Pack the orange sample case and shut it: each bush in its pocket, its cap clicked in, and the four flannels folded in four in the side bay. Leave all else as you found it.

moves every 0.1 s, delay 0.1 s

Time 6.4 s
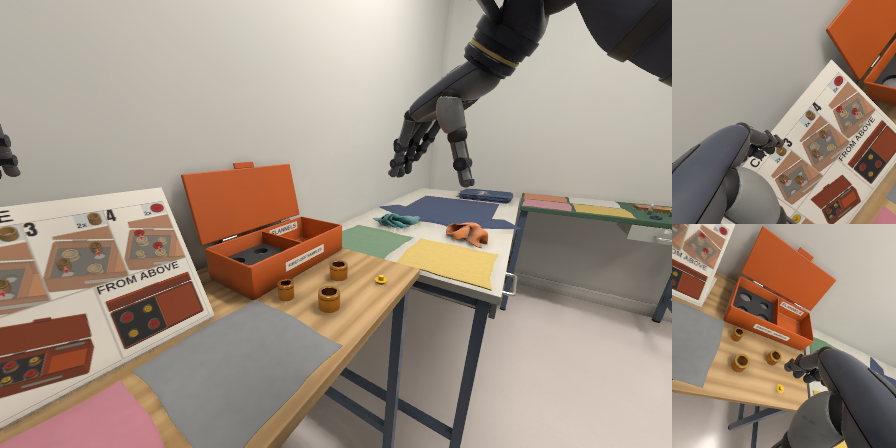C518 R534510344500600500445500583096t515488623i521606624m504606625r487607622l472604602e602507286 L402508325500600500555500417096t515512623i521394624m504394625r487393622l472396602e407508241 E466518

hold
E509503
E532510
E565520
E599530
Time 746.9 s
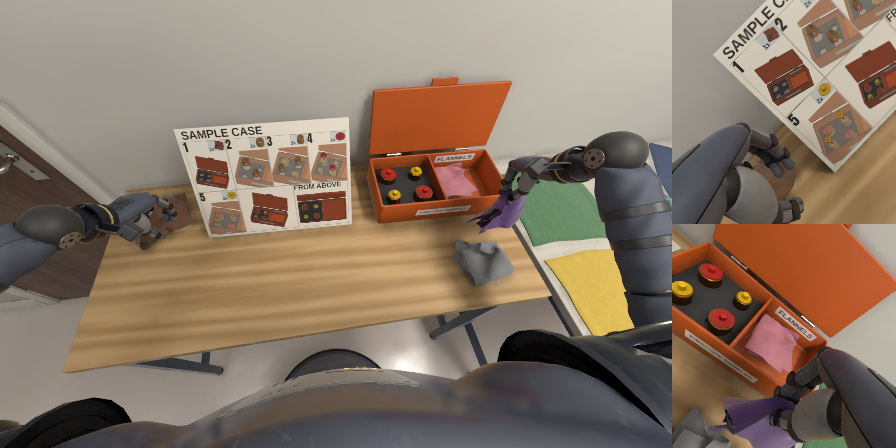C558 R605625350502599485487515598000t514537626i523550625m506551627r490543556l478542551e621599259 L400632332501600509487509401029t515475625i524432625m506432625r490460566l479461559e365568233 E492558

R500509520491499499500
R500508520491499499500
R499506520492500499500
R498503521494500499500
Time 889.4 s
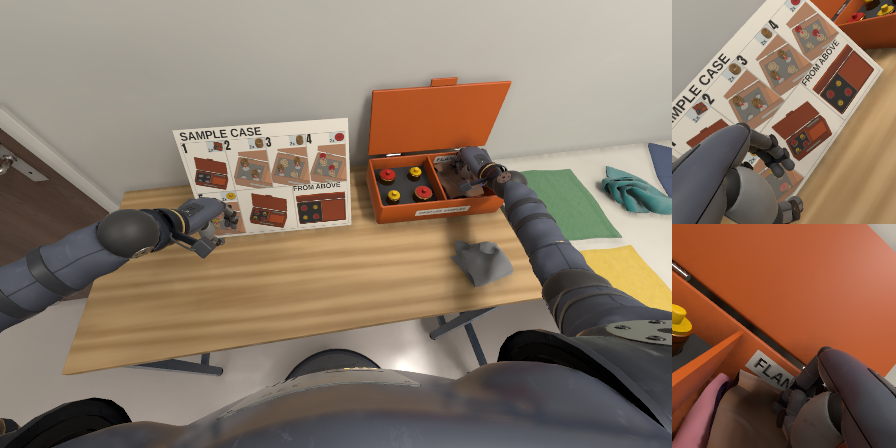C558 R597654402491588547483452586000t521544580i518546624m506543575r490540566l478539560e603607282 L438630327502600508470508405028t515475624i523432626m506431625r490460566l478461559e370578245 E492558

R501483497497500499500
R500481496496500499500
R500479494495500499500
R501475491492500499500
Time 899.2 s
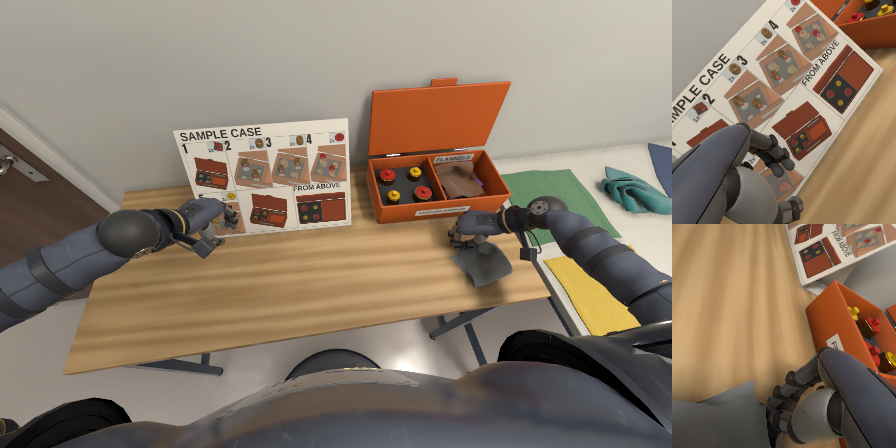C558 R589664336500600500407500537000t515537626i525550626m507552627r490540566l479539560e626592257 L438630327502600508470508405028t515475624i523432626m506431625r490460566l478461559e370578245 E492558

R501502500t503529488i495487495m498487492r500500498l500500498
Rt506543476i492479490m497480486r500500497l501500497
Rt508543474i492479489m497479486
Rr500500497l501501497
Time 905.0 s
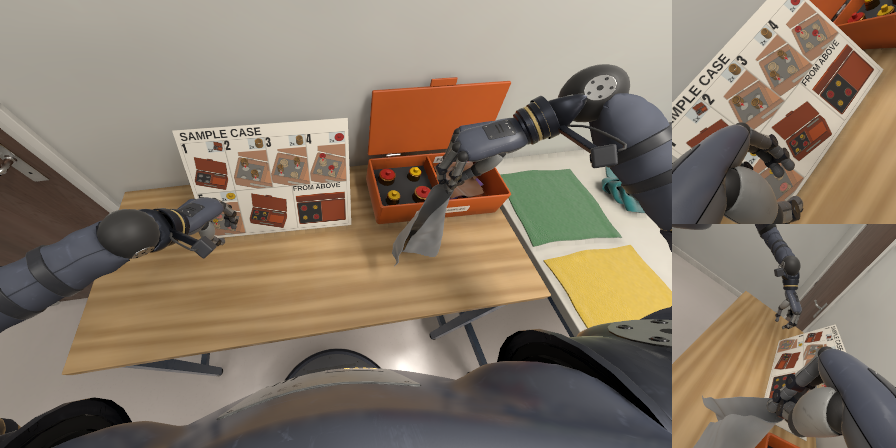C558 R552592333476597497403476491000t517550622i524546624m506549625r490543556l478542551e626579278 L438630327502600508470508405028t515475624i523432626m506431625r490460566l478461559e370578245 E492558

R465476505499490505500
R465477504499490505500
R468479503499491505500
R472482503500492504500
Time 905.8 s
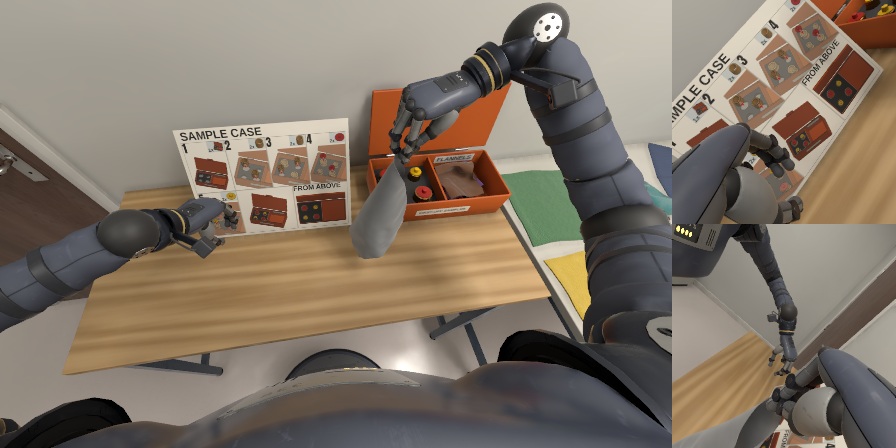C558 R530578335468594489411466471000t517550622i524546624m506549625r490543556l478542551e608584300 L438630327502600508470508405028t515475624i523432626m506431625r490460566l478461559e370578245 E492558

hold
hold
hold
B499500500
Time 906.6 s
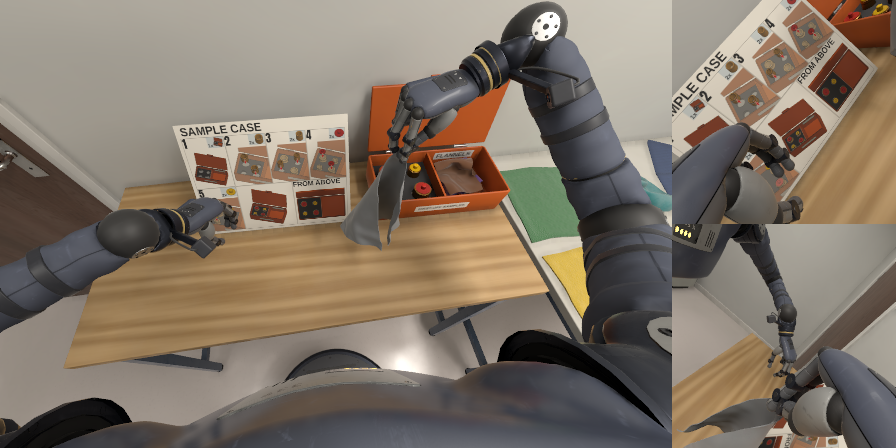C558 R530579335467594489411465471000t517550622i524546624m506549625r490543556l478542551e609583298 L438631326502600507470508405028t515475624i523432626m506431625r490460566l478461559e370578242 E492558

B448500499
B453500500
B466500500
B482500500
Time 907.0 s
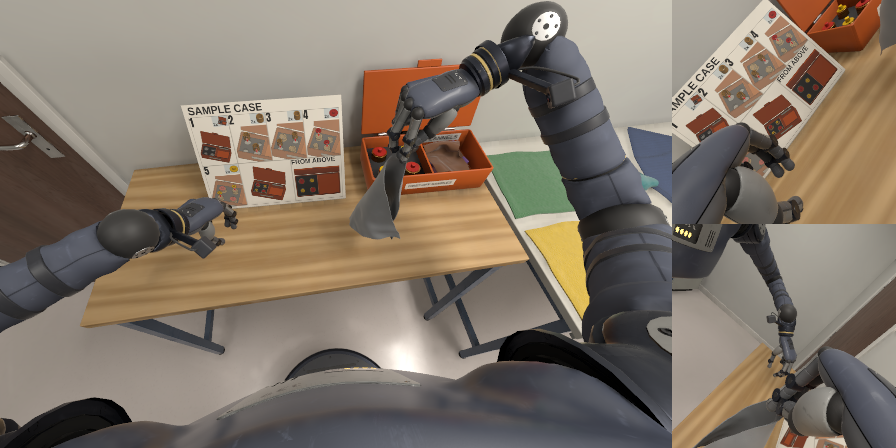C558 R530577336467594490411466471000t517550622i524546624m506549625r490543556l478542551e608584303 L438629327502600509470509405028t515475624i523432626m506431625r490460566l478461559e369578248 E492558

hold
hold
hold
hold
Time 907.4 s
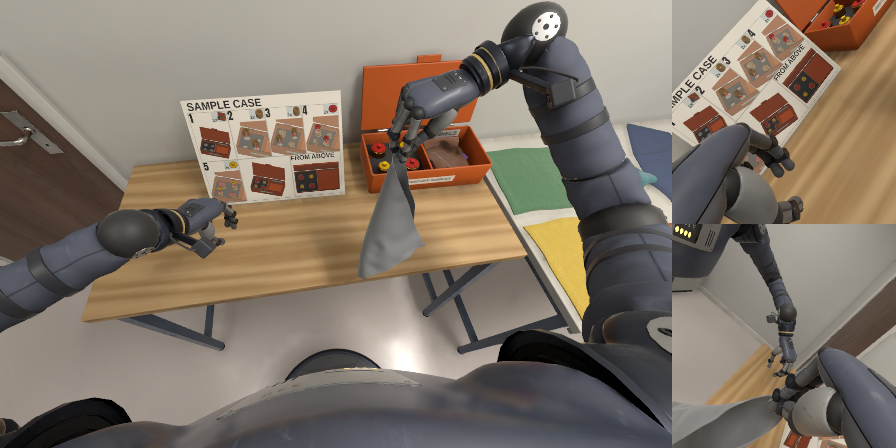C558 R530578335467594489411466471000t517550622i524546624m506549625r490543556l478542551e608584299 L438630326502600508470508405028t515475624i523432626m506431625r490460566l478461559e370578244 E492558

hold
hold
hold
hold
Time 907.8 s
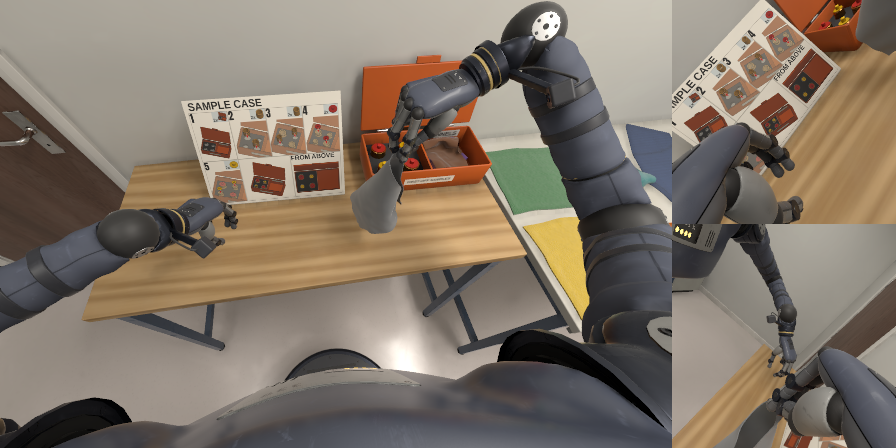C558 R530578335467594489411466471000t517550622i524546624m506549625r490543556l478542551e608584300 L438630327502600508470508405028t515475624i523432626m506431625r490460566l478461559e370578245 E492558

hold
hold
hold
hold
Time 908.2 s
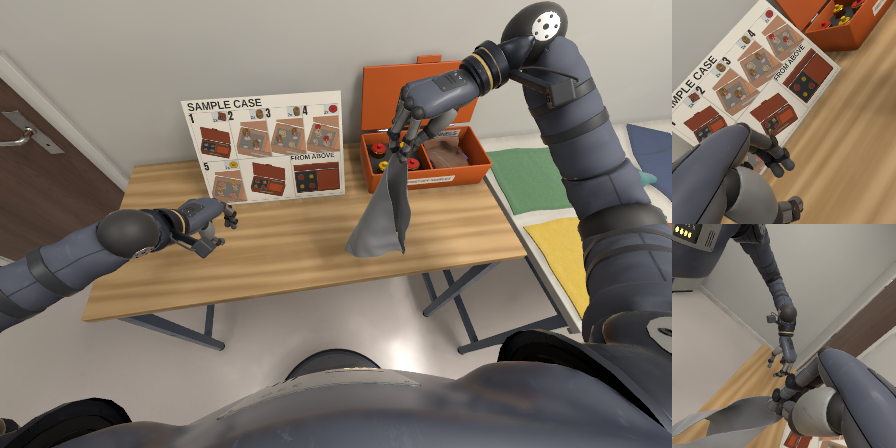C558 R530578335467594489411466471000t517550622i524546624m506549625r490543556l478542551e608584301 L438630327502600508470508405028t515475624i523432626m506431625r490460566l478461559e370578245 E492558

hold
hold
hold
hold
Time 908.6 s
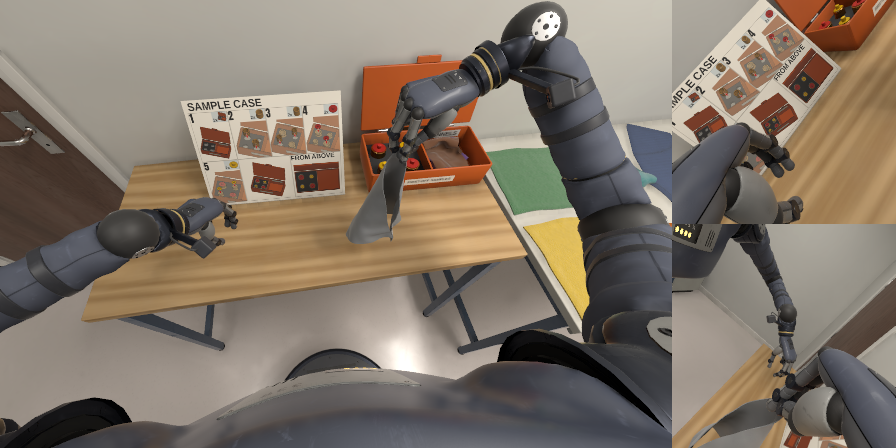C558 R530578335467594489411466471000t517550622i524546624m506549625r490543556l478542551e608584300 L438630327502600508470508405028t515475624i523432626m506431625r490460566l478461559e370578245 E492558

hold
hold
hold
hold
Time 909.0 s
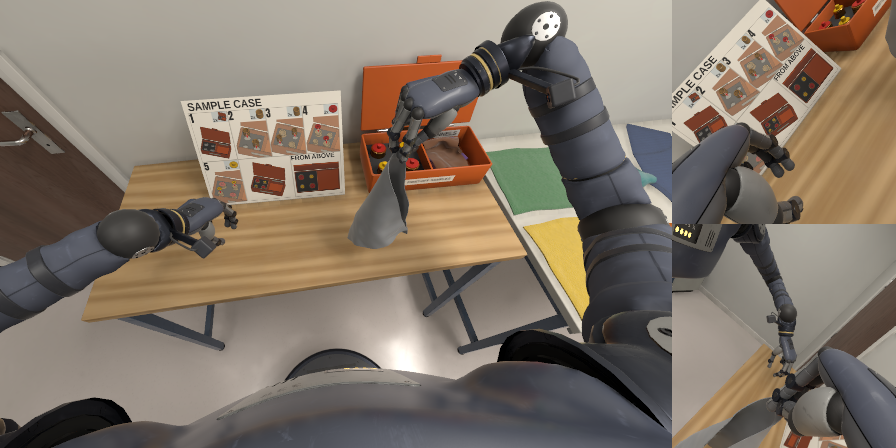C558 R530578335467594489411466471000t517550622i524546624m506549625r490543556l478542551e608584300 L438630327502600508470508405028t515475624i523432626m506431625r490460566l478461559e370578245 E492558

hold
hold
hold
hold
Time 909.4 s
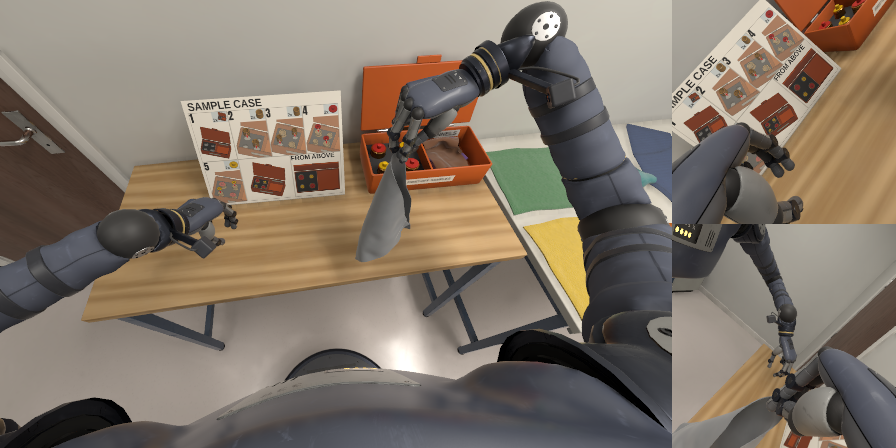C558 R530578335467594489411466471000t517550622i524546624m506549625r490543556l478542551e608584300 L438630327502600508470508405028t515475624i523432626m506431625r490460566l478461559e370578245 E492558

hold
hold
hold
hold
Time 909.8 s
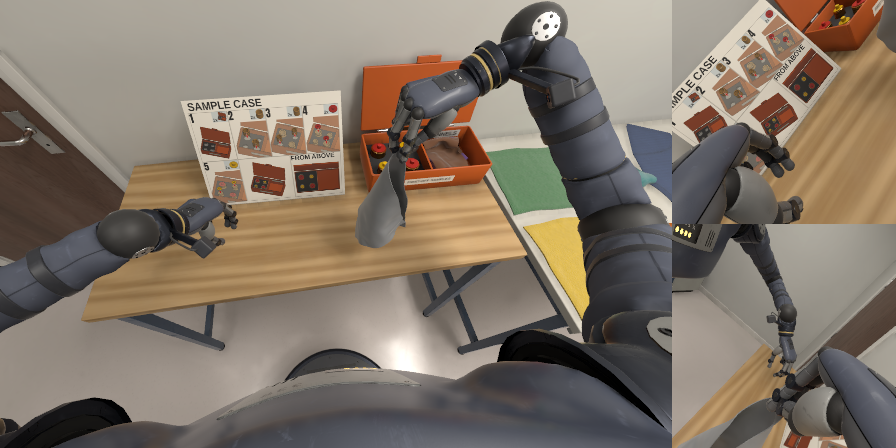C558 R530578335467594489411466471000t517550622i524546624m506549625r490543556l478542551e608584300 L438630327502600508470508405028t515475624i523432626m506431625r490460566l478461559e370578245 E492558

hold
hold
hold
hold
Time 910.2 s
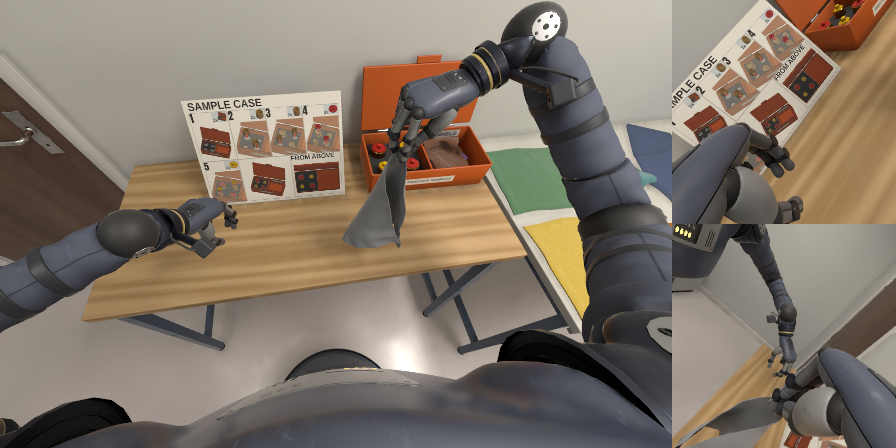C558 R530578335467594489411466471000t517550622i524546624m506549625r490543556l478542551e608584300 L438630327502600508470508405028t515475624i523432626m506431625r490460566l478461559e370578245 E492558

hold
hold
hold
hold
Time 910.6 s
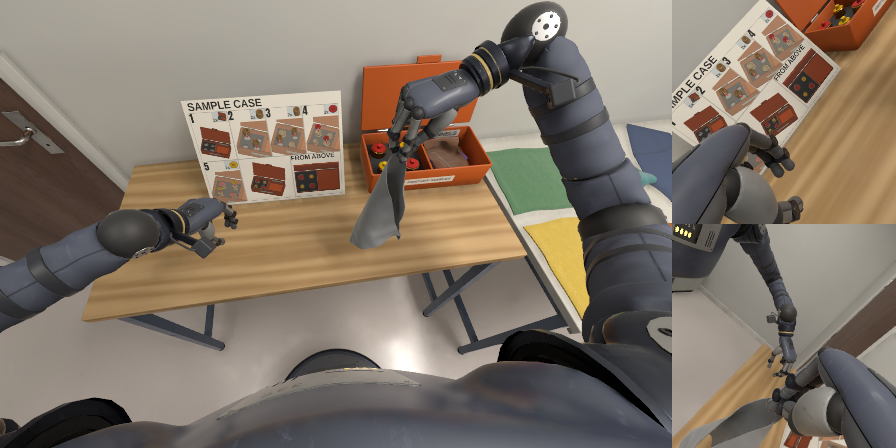C558 R530578335467594489411466471000t517550622i524546624m506549625r490543556l478542551e608584300 L438630327502600508470508405028t515475624i523432626m506431625r490460566l478461559e370578245 E492558

hold
hold
hold
hold
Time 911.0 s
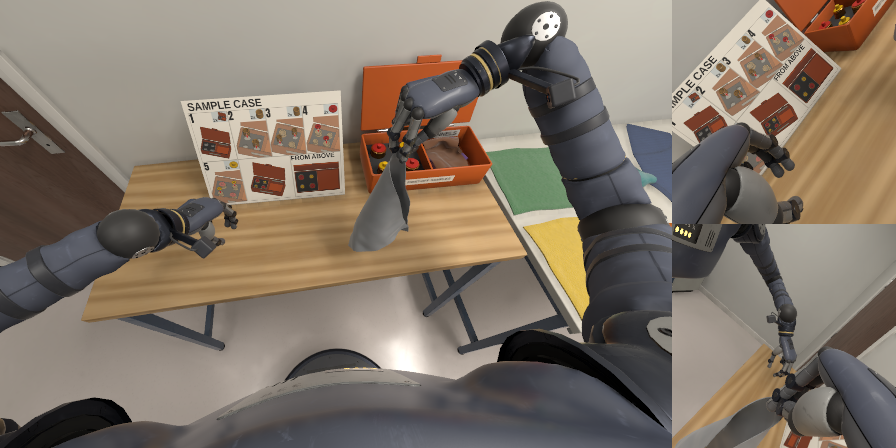C558 R530578335467594489411466471000t517550622i524546624m506549625r490543556l478542551e608584300 L438630327502600508470508405028t515475624i523432626m506431625r490460566l478461559e370578245 E492558

hold
hold
hold
hold
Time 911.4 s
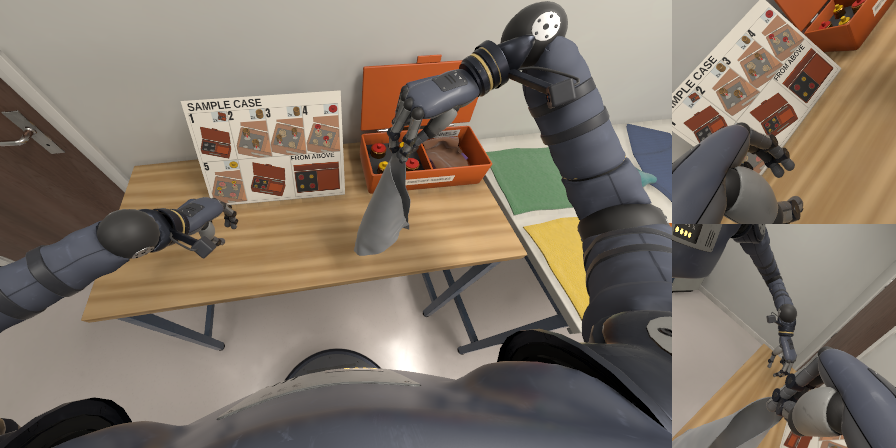C558 R530578335467594489411466471000t517550622i524546624m506549625r490543556l478542551e608584300 L438630327502600508470508405028t515475624i523432626m506431625r490460566l478461559e370578245 E492558

hold
hold
hold
hold
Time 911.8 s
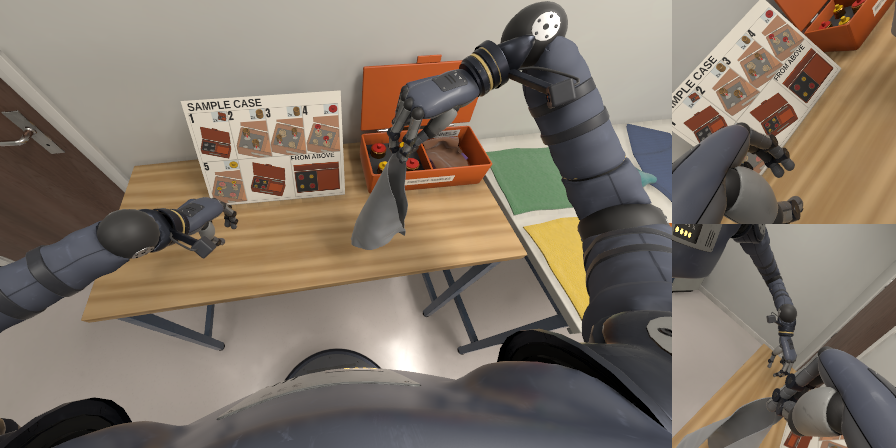C558 R530578335467594489411466471000t517550622i524546624m506549625r490543556l478542551e608584300 L438630327502600508470508405028t515475624i523432626m506431625r490460566l478461559e370578245 E492558

hold
hold
hold
hold
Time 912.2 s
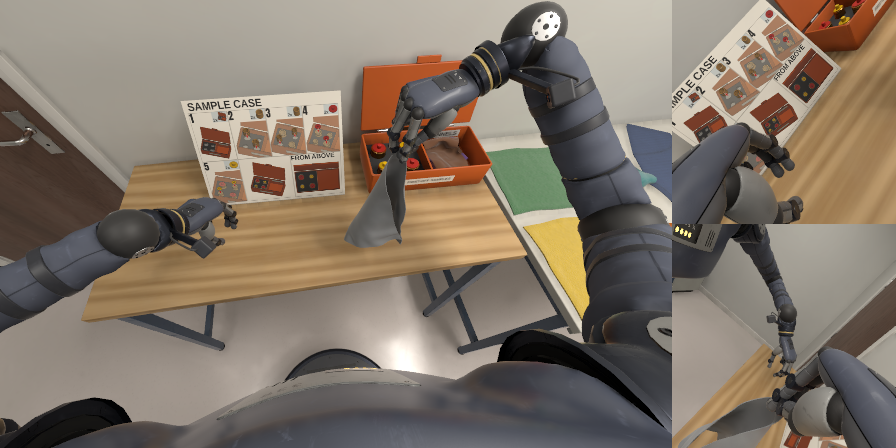C558 R530578335467594489411466471000t517550622i524546624m506549625r490543556l478542551e608584300 L438630327502600508470508405028t515475624i523432626m506431625r490460566l478461559e370578245 E492558

hold
hold
hold
hold
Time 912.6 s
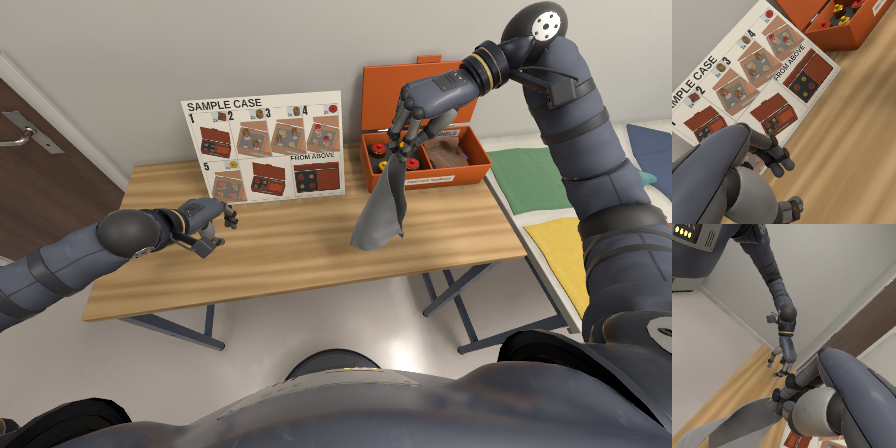C558 R530578335467594489411466471000t517550622i524546624m506549625r490543556l478542551e608584300 L438630327502600508470508405028t515475624i523432626m506431625r490460566l478461559e370578245 E492558

hold
hold
hold
hold
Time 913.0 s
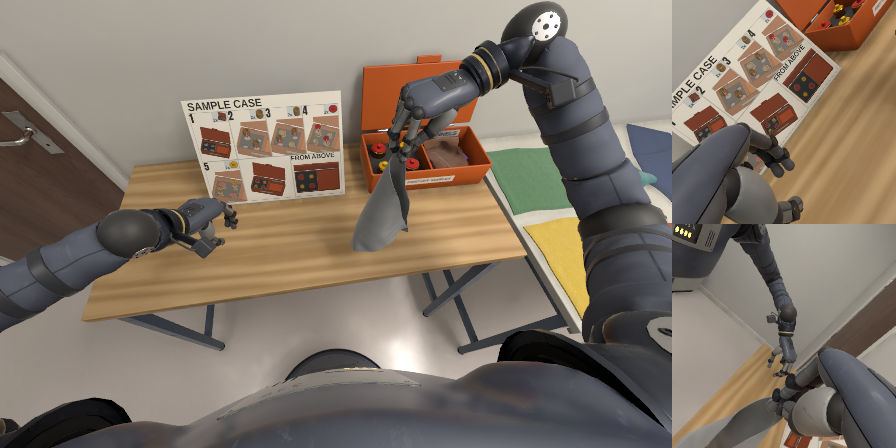C558 R530578335467594489411466471000t517550622i524546624m506549625r490543556l478542551e608584300 L438630327502600508470508405028t515475624i523432626m506431625r490460566l478461559e370578245 E492558

hold
hold
hold
hold
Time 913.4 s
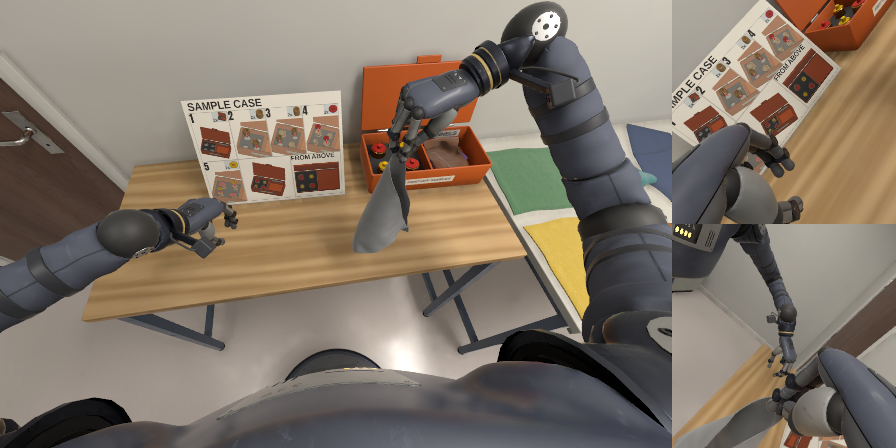C558 R530578335467594489411466471000t517550622i524546624m506549625r490543556l478542551e608584300 L438630327502600508470508405028t515475624i523432626m506431625r490460566l478461559e370578245 E492558

hold
hold
hold
hold
